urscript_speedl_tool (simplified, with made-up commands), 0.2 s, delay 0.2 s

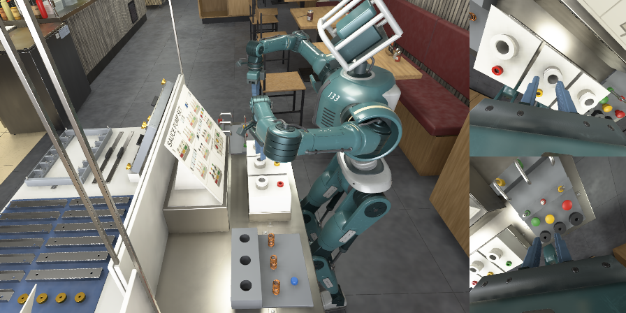R 61 651 1311, 0 100 0, 35 0 94, 27. L 57 715 938, 0 100 0, -36 0 93, 34. Base. Camera 913, -4 61 79, 100 6 0

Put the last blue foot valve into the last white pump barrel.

right: speedl(in_tool([0.000, 0.000, 0.000, 0.00, 0.00, 0.00]), a=5)
right: rq_move(192)
left: speedl(in_tool([0.047, -0.225, 0.012, 0.00, 0.00, 0.00]), a=5)
left: rq_move(177)
set_base([0.000, 0.000, 0.00])
